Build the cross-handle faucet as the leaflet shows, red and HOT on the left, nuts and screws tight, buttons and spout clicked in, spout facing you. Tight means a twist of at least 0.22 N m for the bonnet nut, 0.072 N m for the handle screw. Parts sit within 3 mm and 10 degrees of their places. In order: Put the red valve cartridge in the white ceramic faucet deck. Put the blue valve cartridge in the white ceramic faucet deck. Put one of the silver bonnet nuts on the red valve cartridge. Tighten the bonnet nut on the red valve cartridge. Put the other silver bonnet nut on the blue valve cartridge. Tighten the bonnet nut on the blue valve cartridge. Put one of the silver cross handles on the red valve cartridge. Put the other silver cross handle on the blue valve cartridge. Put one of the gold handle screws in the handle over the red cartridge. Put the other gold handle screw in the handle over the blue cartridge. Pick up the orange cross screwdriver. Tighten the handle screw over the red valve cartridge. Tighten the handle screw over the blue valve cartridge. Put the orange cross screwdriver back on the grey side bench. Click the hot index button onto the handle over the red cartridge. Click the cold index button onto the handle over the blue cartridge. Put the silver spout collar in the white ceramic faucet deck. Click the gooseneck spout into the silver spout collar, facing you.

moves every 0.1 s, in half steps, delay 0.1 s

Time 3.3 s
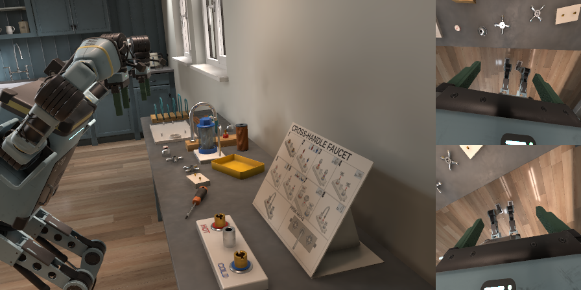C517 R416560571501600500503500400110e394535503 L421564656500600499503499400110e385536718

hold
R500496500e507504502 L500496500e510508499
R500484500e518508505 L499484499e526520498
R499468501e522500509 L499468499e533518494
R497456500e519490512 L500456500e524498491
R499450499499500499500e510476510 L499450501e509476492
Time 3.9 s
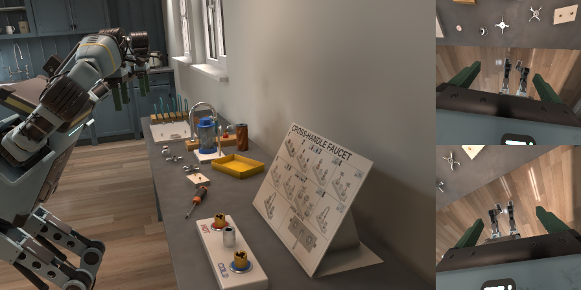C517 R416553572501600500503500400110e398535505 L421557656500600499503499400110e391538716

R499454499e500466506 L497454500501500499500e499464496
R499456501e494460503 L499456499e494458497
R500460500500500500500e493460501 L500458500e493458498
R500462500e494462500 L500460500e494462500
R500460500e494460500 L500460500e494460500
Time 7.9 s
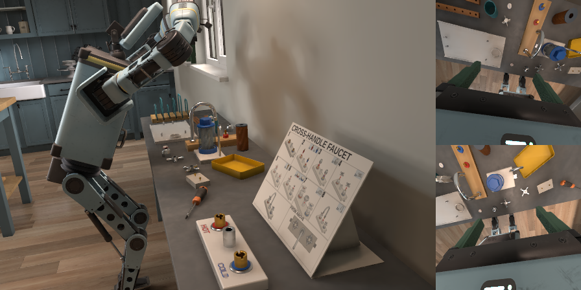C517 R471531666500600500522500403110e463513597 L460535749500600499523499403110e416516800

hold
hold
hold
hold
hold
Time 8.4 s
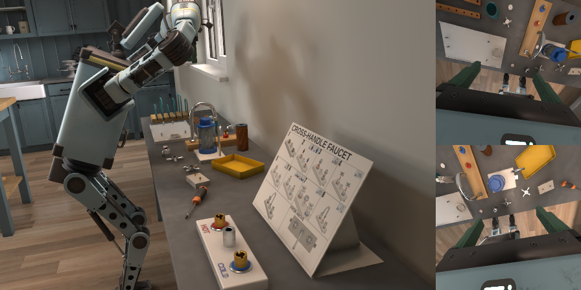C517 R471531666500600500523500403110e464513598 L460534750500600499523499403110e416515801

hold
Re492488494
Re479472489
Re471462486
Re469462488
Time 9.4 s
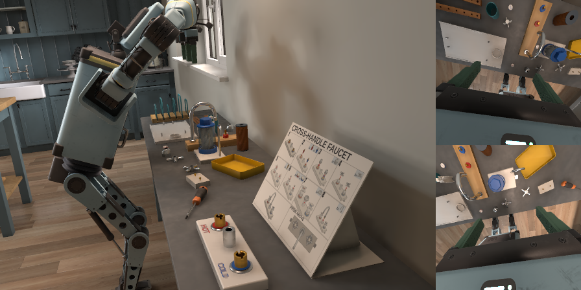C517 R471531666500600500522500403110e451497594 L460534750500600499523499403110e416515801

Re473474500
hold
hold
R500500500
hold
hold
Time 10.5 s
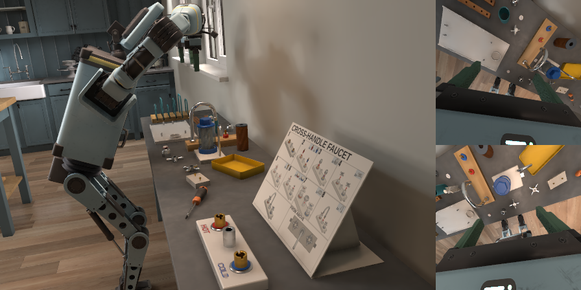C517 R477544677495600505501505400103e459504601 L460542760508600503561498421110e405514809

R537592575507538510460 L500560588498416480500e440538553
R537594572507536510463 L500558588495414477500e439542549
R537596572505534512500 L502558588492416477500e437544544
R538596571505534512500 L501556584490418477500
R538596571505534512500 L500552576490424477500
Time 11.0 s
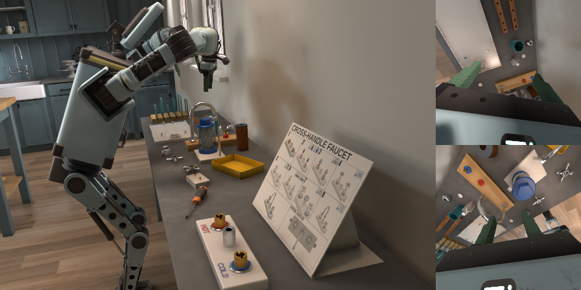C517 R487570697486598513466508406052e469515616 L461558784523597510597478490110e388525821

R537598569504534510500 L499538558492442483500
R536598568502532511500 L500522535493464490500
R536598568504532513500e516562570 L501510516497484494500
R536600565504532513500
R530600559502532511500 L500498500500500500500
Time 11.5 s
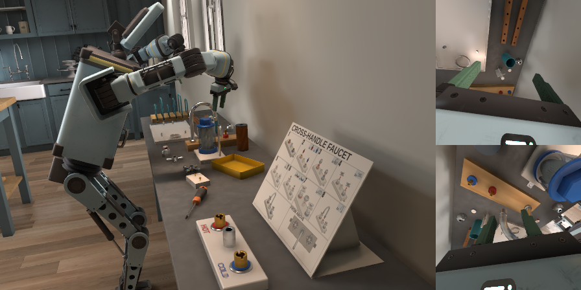C517 R496597716479595521438504421052e474533635 L460564793528595513593469521110e382531825

R528598551500528511500
R519580535501518507500
R511556517501508501500
R505526506501504499500
R503508503
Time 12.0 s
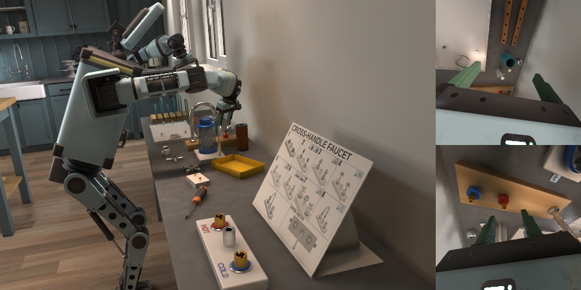C517 R500616724476594525427500432052e474548646 L460564793528595513593470521110e382531825

R503500500500500500500
R500500500
hold
hold
hold
R500518503500480500500e493514528
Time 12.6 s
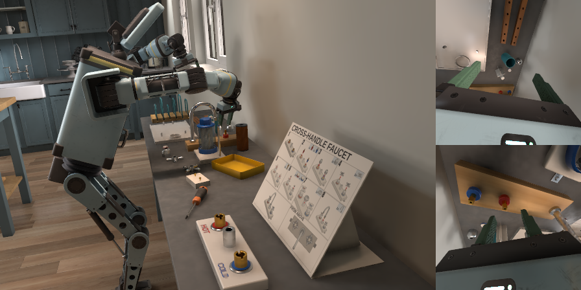C517 R501616724476594525427500432052e474548646 L460564793528595513593470521110e382531825

R500536506500460500500
R500544506500464500500
R501544504500476500500 L500502500
R501542501500488500500
R500538500
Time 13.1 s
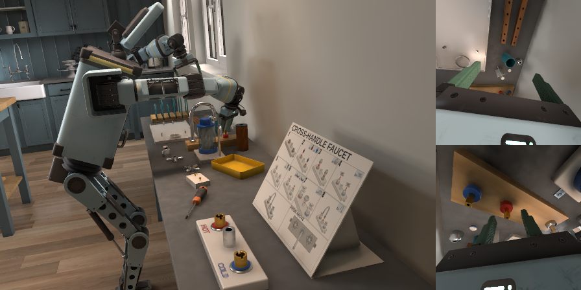C517 R501625726471594518447500415052e470558657 L460564793528595513593470521110e382531825

R500524500
R501508499499500499460
R501500499499500499460
R500500500500500500460
R500500500500500500471
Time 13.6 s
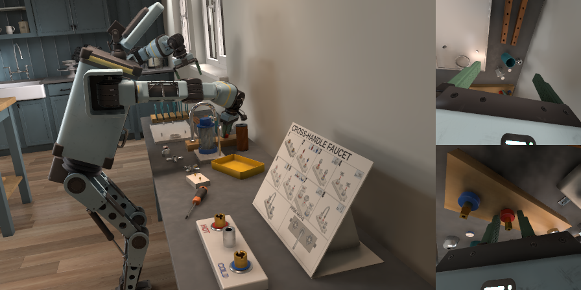C517 R501630726471594518447500415028e469560657 L460564793528595513593470521110e382531825

hold
hold
R500476500
R500448500
R502422493501500499500e515442472
R499406482502496496500e519428458
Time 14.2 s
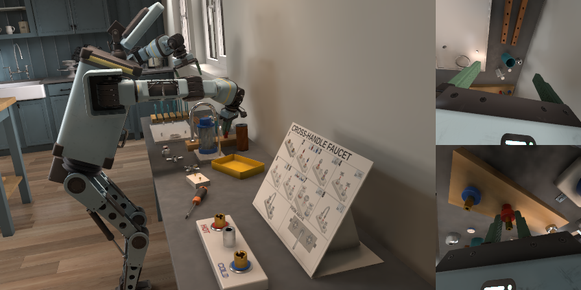C517 R501622725471594518447500415028e471553654 L460564793528595513593470521110e382531825

R502396458502488490500e520418433
R500398435501482486500e516414414
R500412412501478483500e510420396
R500426400501476480500e502430384
R500438388499476479500e492438382
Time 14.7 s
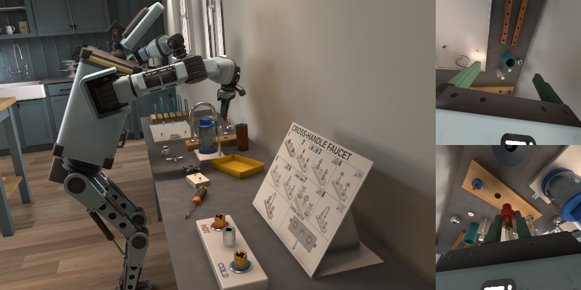C517 R501596709482597516460507408028e475531629 L460564793528595513593470521110e382531825

R500448383499476479500e483448382
R499458378498476480500e478466382
R498464377496476481500e469474384
R498470374495474483500e463482390
R499476373494474484500e456492391
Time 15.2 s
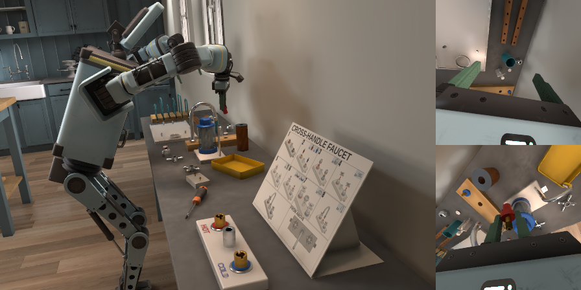C517 R500584676499599513484512402028e467521596 L460564793528595513593470521110e382531825

R499480373494476484500e452502395
R498484371492476486500e446510397
R496484370491476487500e441516404
R495490368489476491500e440526411
R496494370489476494500e438538416
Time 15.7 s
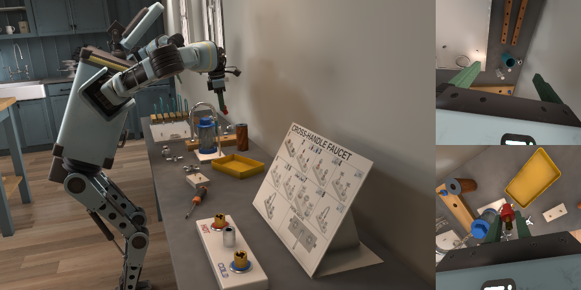C517 R500578641511599508509507401028e452525569 L460564793528595513593470521110e382531825

R496494370489476494500e441552424
R495498368489476497500e439550434
R494502367489476500500
R494502367487476501500
R492502368486476502500
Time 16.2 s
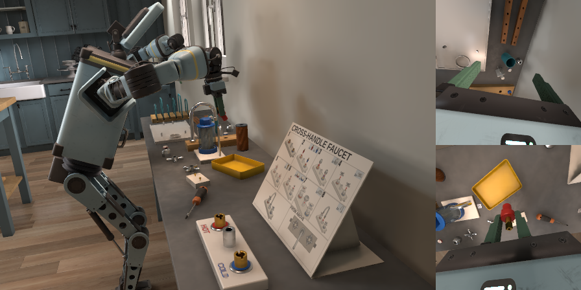C517 R498577606514599501531497405028e434538551 L460564793528595513593470521110e382531825

R492506368486476505500
R492510368487478507500
R492512368487478509500
R491514367487476512500
R489516368487476512500
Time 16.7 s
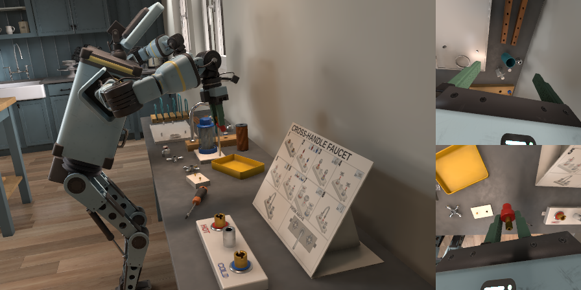C517 R497579570510599493552489415028e422547544 L460564793528595513593470521110e382531825

R489520368487476515500
R488526369487476518500
R489530371487476518500
R489534371488476519500
R489540374486476521500
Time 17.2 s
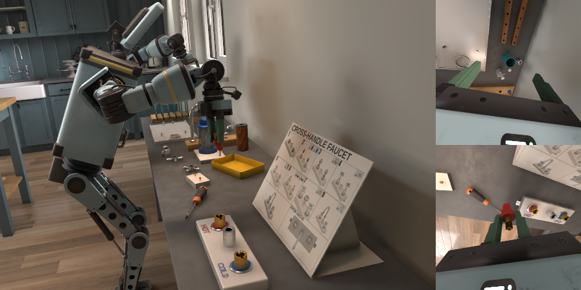C517 R494585535499598483571489431028e420550543 L460564793528595513593470521110e382531825

R489550379488476522500
R487560386489476521500
R490576401491480519500
R492586420492484515500e536500516
R495576450494490508500e529500511
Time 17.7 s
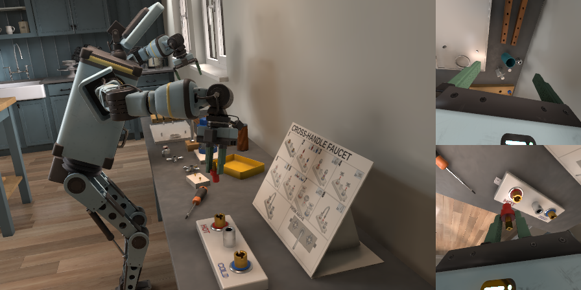C517 R492602506485595473585499447028e428549547 L460564793528595513593470521110e382531825

R497556476496496504500
R497530491
hold
R499500499
hold
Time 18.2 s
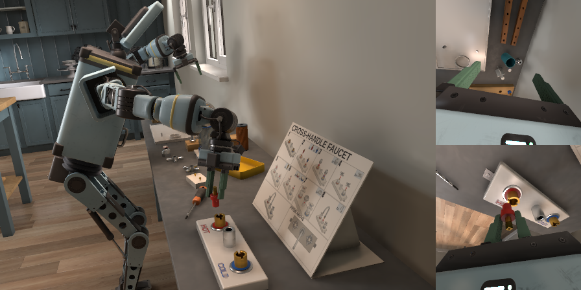C517 R492612501483594470587500450028e430550548 L460564793528595513593470521110e382530825

hold
hold
R508506488
R515512475500502500500
R514518479
R506522489
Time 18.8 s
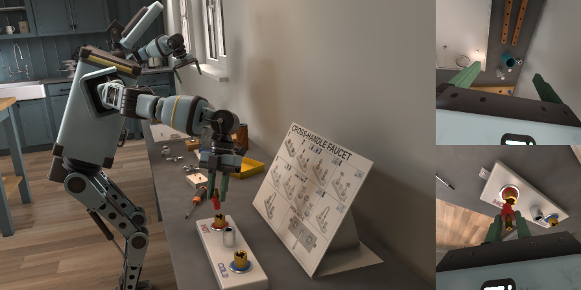C517 R493614498482594471586500449028e437551551 L460564793528595513593470521110e382530825

R502520496
R500516500
R500508500
hold
hold
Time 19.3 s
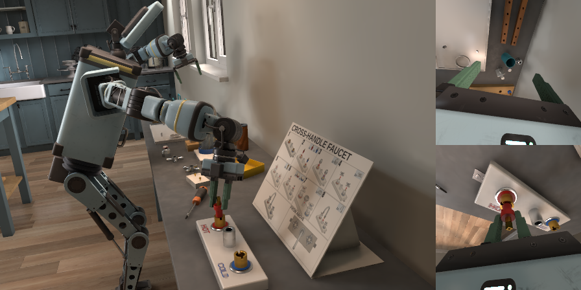C517 R494619497482594470586500449028e438552552 L460564793528595513593470521110e382530825

hold
R500512500
R500524500
R500524500
R500518500
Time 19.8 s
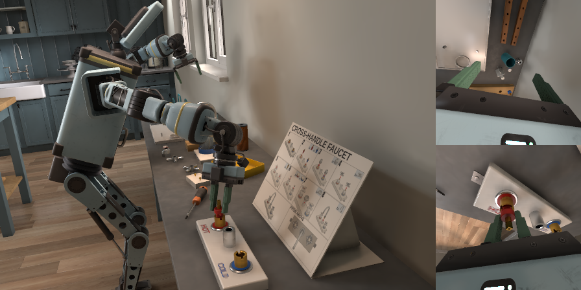C517 R494622497482594470586500449028e439554553 L460564793528595513593470521110e382530825

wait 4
R499500499
hold
hold
R499500499500500500520
hold
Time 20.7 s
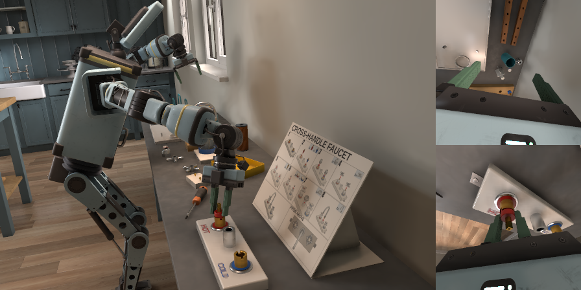C517 R494624497483594471586500449028e440554553 L460564793528595513593470521110e382530825

hold
hold
hold
hold
R501476501
R501452501
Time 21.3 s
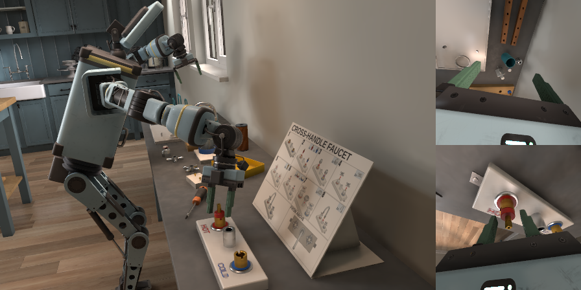C517 R494622497482594470586500449048e439553552 L461564793528595513593470521110e382531825

R501430507501500499500
R502416520
R505410544504500499500
R510410570506500497500
R512420592507500496500
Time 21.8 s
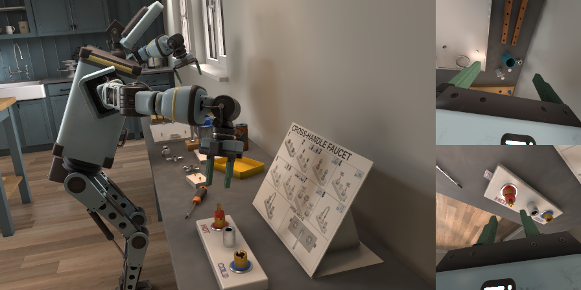C517 R495599506485595473586499450048e431547548 L460564793528595513593470521110e382530825

R513436605507500496500
R514448612507502499500
R515458619509502497500e501484501 Le499500499
R515466622509500497500
R514470624509500497504
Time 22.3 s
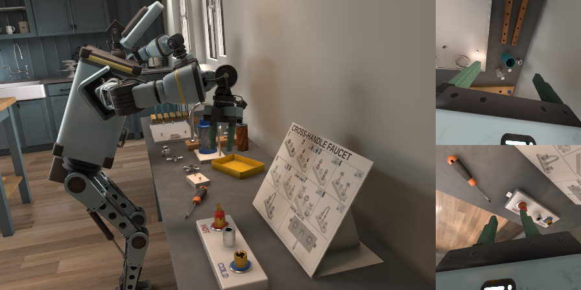C517 R498584536488597479586499449048e428544547 L460564793528595513593470521110e382530825

R515476625509500497500
R516480627507500496500
R516484629507500496500e530476521
R516486629509500497500e537470525
R515488628509500497500e540472528
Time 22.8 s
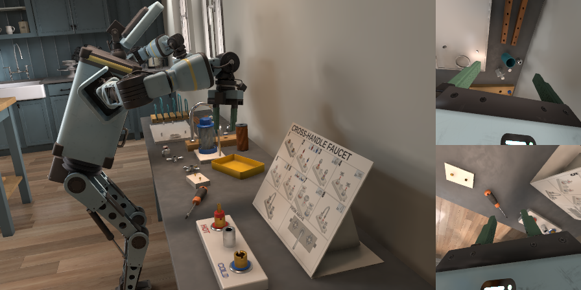C517 R502578571492598485586499449052e435539551 L460564793528595513593470521110e382531825

R515492628509500497500e545474534
R516494629510500496500e547472539
R516496629507500496500
R516498629507500496500
R515500628509500497500
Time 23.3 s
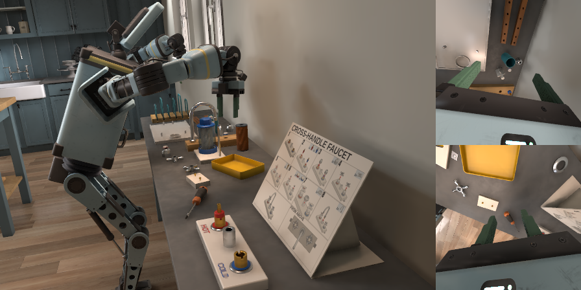C517 R506577606496599491586499449052e448532562 L460564793528595513593470521110e382531825

R515502628509500497500e547478557
R515504628509500495500e549478564
R515506628507500496500e548484570
R516508627507500496500e548484578
R516510627507500496500e542490578
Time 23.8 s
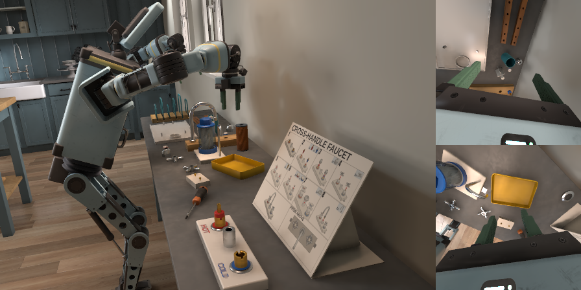C517 R510578641499600497586500449052e462527581 L460564793528595513593470521110e382531825

R515512625509500495500e541496582
R515514625509500495500e538500588
R514516624507500496500e532502590
R514520624507500496500e529508596
R515524625509500495500e525512600
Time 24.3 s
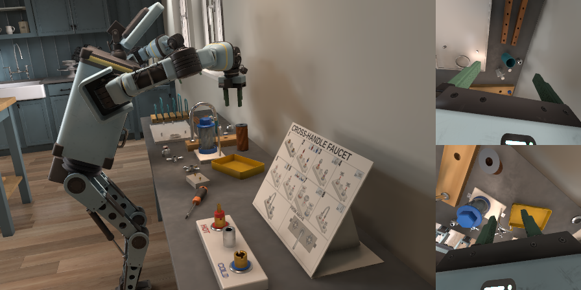C517 R513582675502600504586500449052e472527606 L460564793528595513593470521110e382531825

R515530622507500496500e519522600
R515532619506500495500e512522607
R514542618506500495500e503528603
R514548615507500493500e499536605
R514558610509500495500e493550602
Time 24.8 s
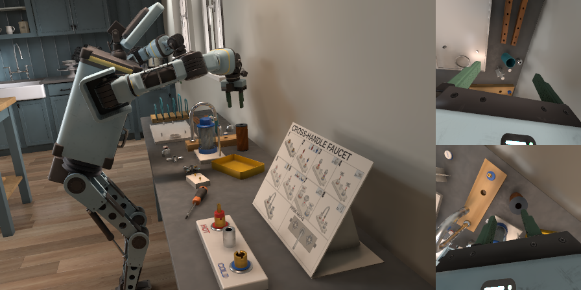C517 R517592708506599510586500449052e475534636 L460564793528595513593470521110e382531825

R515568601509500495500e486556600
R511586582506500495500e481560588
R509596563
R506582536
R504558513
